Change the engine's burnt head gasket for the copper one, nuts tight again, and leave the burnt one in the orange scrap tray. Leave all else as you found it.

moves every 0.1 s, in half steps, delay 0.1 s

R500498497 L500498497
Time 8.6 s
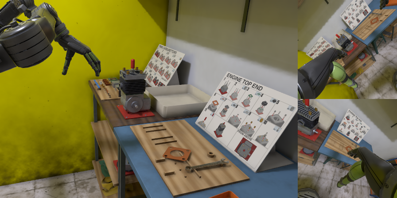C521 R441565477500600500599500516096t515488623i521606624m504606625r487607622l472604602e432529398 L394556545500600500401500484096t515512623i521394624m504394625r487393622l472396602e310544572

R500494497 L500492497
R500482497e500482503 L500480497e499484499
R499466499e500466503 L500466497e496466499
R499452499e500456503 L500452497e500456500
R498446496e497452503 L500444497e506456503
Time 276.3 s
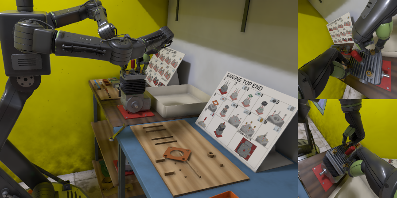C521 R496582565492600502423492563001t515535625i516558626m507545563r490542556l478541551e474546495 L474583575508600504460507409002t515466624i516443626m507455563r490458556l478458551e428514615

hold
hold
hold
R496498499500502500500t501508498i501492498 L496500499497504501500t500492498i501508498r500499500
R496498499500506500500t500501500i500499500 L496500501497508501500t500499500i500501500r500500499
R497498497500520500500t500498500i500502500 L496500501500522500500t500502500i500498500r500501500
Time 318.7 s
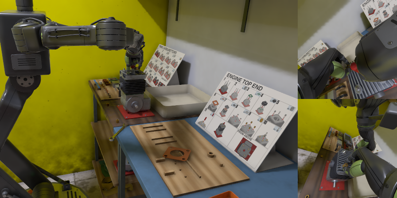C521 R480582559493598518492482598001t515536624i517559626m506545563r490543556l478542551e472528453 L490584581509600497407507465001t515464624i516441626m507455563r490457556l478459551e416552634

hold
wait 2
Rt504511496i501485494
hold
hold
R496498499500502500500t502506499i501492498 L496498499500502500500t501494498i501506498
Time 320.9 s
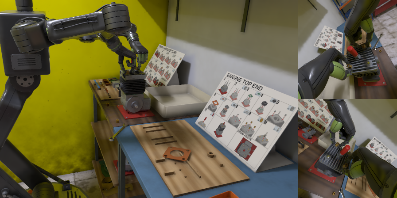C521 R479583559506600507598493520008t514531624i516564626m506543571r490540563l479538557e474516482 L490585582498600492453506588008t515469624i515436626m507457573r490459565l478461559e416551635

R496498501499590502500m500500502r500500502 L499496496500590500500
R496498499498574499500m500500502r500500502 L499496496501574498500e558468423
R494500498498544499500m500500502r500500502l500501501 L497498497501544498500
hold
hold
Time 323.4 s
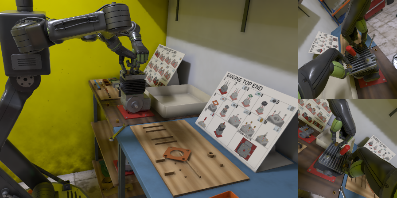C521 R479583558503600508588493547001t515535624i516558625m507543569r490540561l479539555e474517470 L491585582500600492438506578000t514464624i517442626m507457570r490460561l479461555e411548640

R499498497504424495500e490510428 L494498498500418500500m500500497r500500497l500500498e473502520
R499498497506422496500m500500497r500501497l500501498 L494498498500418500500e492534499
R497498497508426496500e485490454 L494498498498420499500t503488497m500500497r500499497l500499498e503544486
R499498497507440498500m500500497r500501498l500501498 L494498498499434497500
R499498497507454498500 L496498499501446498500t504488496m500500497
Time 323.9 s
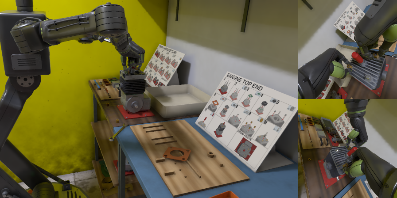C521 R479583558500599514538487591000t515536624i516559625m507544565r490541558l479540552e471516456 L490584582506600493402507517000t514464624i517442626m507457566r490459558l479460552e409554641

R499498497507458498500 L496498499502452501500m500499498r499499499l500499499
R500498500506458500500t500511497m500501498r500501499l500501499e505528493 L497498497502454501500
R500498500504456499500e512570491 L497498497500452500500
R500498500503452499500 L497498497500448500500m500499499r500499499l500499499
R498498499503464499500r499501499 L497498497500462500500
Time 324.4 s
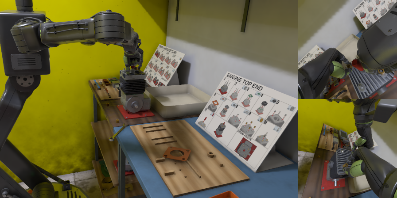C521 R479582559494598518499482598001t515536624i516559625m507545563r490542557l478542551e472527453 L490584582509600497405507471001t515465624i517442626m507455564r490458557l478459551e415554635

hold
R498498499500496500500
hold
hold
R498498499501502498500t501510497i502488496r500501500 Lt503489496i501513495
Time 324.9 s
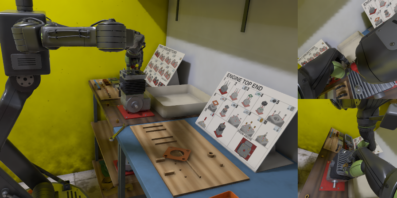C521 R479582559493598518492482598001t515536624i516559625m507545563r490542556l478542551e472529453 L490584581509600497407507465001t515465624i517442626m507455563r490457556l478458551e416555633

R496496499501508498500t500505499i501494499 L498498499502506501500t501495499i500506498
R496498499500520500500t500499500i500501500r500499500 L498498499502520501500t500501500i500499500
R498498499498534499500t500497500i500502500r500499500 L498498499500534500500t500503500i501497500
R496498499497542501500t500496500i499504499 L497498501498542499500t500504500i500496500
R496498501496544501500 L497498501498544499500t500504500i500496500
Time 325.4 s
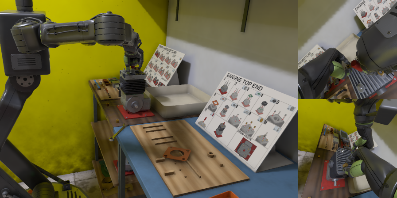C521 R480582558497598518514483597005t515533624i516562626m507545563r490542556l478542551e471521453 L490584581508600496401507487006t515468624i517439626m507455563r490457556l478458551e413554637

R495498502495544502500 L499498502500542500500t500501500
R495498502495544502500 L499496502500542500500i499498500m500502503r500500503l501502504e482490519
R497498501495548502500t500499500m500499505r500500503l500499504 L500498500500548500500t501500500m500502507r500501504l500501503e487476519
R497498501494562504500r500499504l500499503 L497498501500562500500i499500499m499501509r500502507l501502506e489462519
R497496501493576506500 L497498501500574500500r500501504l500501503e496466511
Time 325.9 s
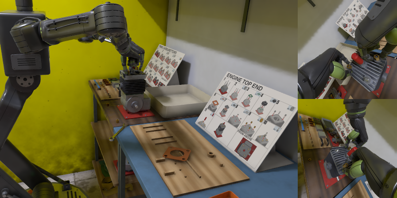C521 R479583558501599512558489581008t514531624i515564625m507543566r490541559l478541554e472517459 L490584581504600493406506534008t515469624i516436626m507457569r490459560l478460555e408549642

R497496503494580504500i500499500m500498504r500498504l501498503 L499496502500578500500m500499504r500499503l500500503
R497498503497580503500m500498504 L501496503500580500500m500500502r500500502l500500502
R496498501499582502500r500499503l500500502 L500498500500582500500m500500502r500500502
R496498499499588502500m499500502r500500502l500500502e500490598 L499498497500588500500
R496500499497598501500m499501502r500500502 L499498496500598500500r500500502l501500501
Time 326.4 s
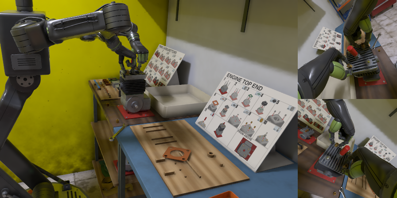C521 R479582559505600508598493517007t514531624i515563625m507541571r490539563l478539557e474515480 L490585582498600493456506590008t515469624i515436625m506457574r490459564l478461558e415549636

R496500499497594501500 L499498496500594500500r500501501
R496500501497580501500r500501502l501500502e489512581 L499498497500580500500r500501501
R494498498498554499500m500501501 L497496497500554500500
R494498498500522500500m500501501 L497496497
Rm500501501
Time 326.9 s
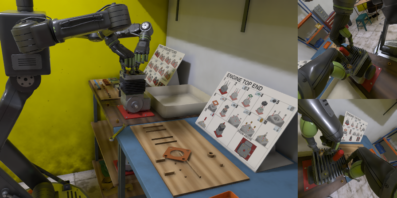C521 R479583559508600503590494458007t514531624i515563625m506543573r490540566l479539559e472517497 L491585582493600494515507599008t515469624i515436625m506457574r490460566l479460559e428545620

R496498499500500500500m500501502
hold
hold
hold
R499498497500498500500
R499498497500488500500 L496498499501492498500
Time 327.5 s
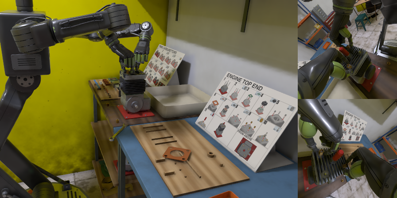C521 R479583559508600502590494458008t514531624i515563625m506543575r490540566l479539560e472517497 L491585582493600495515506599008t515469624i515436625m506457574r490460566l479460559e428545620

R499498497500476500500 L496498499501480498500
R499498497500456500500 L496498501500460500500e472510543
R499498497500432500500 L496498501500438500500
R499498497500418500500e509496416 L496498501500426500500
R499498497500414500500 L496498499498424499500i500501500
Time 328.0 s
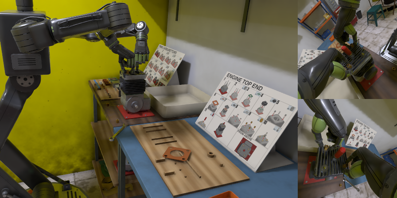C521 R479583559506600505600494499008t514531624i515563625m506544575r490540566l479539560e474516484 L490585582496600493478505597008t515469624i515436625m506457574r490460566l479460559e418548633

R499498496502422501500e500504413 L497496497498432499500
R499498496502436501500 L497498497498444499500
R501496498503458499500 L497498497498464499500
R500496500503482499500 L496496499498484499500
L497498501500496500500
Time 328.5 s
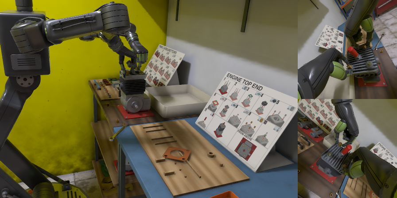C521 R479582558503600509584493553008t514531624i515563625m506544575r490540566l479539560e474517468 L490584581501600491434507575008t515469624i516437625m506457574r490460566l479460559e410549641

hold
hold
L497498497
hold
R496498499 L497498497
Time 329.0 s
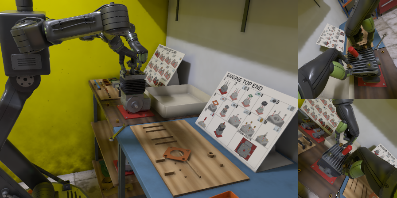C521 R479582559503600509584493554008t514531624i515563625m506544575r490540566l479539560e474517468 L490584582501600491434507574008t515469624i516437625m506457574r490460566l479460559e410549641

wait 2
Rt501501500
Rt501505500i501496500 Lt500496500i500504500
hold
Rt500505500i500496500 Li500504500
R498498499500496500500t500499500i500496500 L496498499500496500500t499496500i500503500e499492502
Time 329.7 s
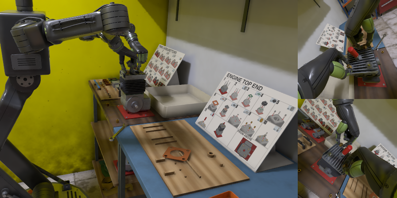C521 R479582559503600509584493553003t515534625i516560625m506544575r490540566l479539560e474517468 L490584582501600491434507574003t515466624i516440626m506457574r490460566l479460559e410549641

R498498499500482500500t500503499i500497499m500500499 L496498499500480500500t500496500i500499500
R499498497501466498500t501508497i501493497m500500498r500500498l500500498 L496496499500462500500t501498499i501504499
R497498497504450495500t501514496i502489496m500500497r500500497e491506454 L496498499500444500500t501494498i501509497m500500498r500500498l500500499e486504508
R497498497507436494500i502489496m500500497l501500497 L497498497500430500500t502490496i502514495m500500497r500500497l500500497e494532498
R497498497508434496500m500500497r500500497e487492459 L497496497500428500500t502489496m500500497e505550485
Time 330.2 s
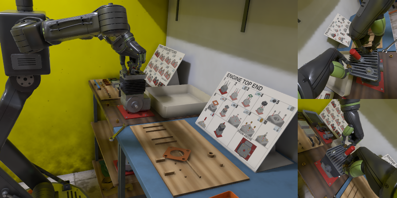C521 R479582558502599512558489580000t515536624i516559625m506544572r490540564l479539557e472518459 L490584581504600493410507542001t515464624i516441625m506456573r490460564l479460558e408550643

R499498497507444498500i502488496m500500497r500500497l501501497 L496496499501438498500i502513496m500500497r500500497
R499498497505454498500t501510497m500500497e493484491 L496496499501448498500m500500497r500500497l501499498
R498498499506458496500m500500497r500500497l500500498 L496496499500452500500m500500497l501499498e521510478
R500498500506458496500m500500497l500500498e504528489 L496496499500452500500m500500497r500500497l501499498
R500498500504456499500m500500497r500501497l500500498e512572485 L496498499500450500500m500500497l500500498
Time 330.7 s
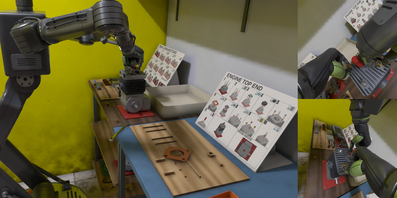C521 R479582558497598517517483597001t516536624i516559625m506544567r490540560l479540554e471517454 L490584581508600495401507492001t515464624i516441626m506456568r490460560l479459554e412555638

R498498499502452501500 L496498499500448500500m500500497r500499497l500500498
R498498499503462499500t500511496m500500497r500501498l500501498 L496496499500460500500
R496498501503482499500 Lm500500497l500499498
Lr500499499
Rt499510497m500501499r499501499l500501499 L496496499500500500500
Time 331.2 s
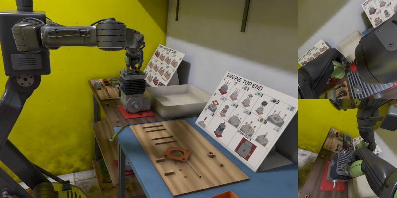C521 R479582559493598518492481598001t516536624i516559625m507544564r490541557l479541551e472528453 L490584581509600498407508465001t515464624i516441626m507456564r490459557l478459551e416556633

hold
Lm500499499r499499499
hold
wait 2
R497496501
hold
